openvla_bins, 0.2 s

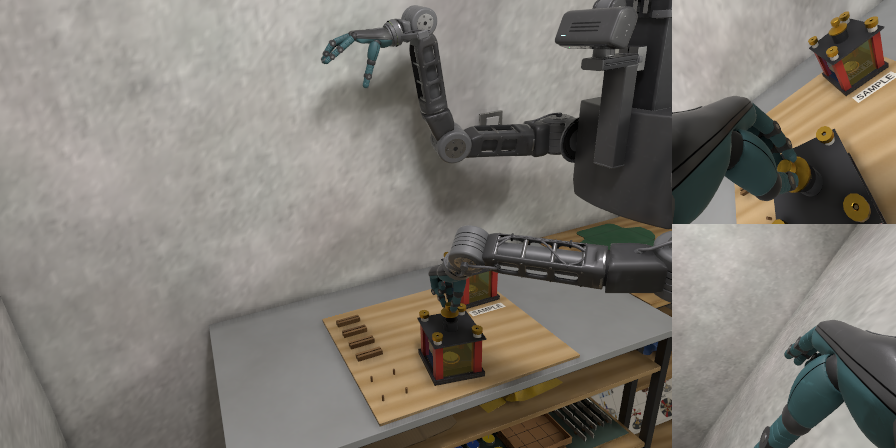R 28 -379 1179, -49 84 22, -84 -39 -38, 96, tips 15 -12 123, 21 106 124, 4 106 125, -13 107 122. L 270 189 1120, 10 91 39, 29 35 -89, 11, tips 15 -34 124, 24 -58 125, 6 -61 125, -10 -43 55. Base. Camera 830, -10 -91 -39

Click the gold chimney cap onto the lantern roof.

128 128 128 128 128 128 255 128 128 128 128 128 128 128 128 128 128 128 128 129 130 129 128 128 128 0 128 128 128 128 128 128 128 128 128 128 128 128 128 128 128
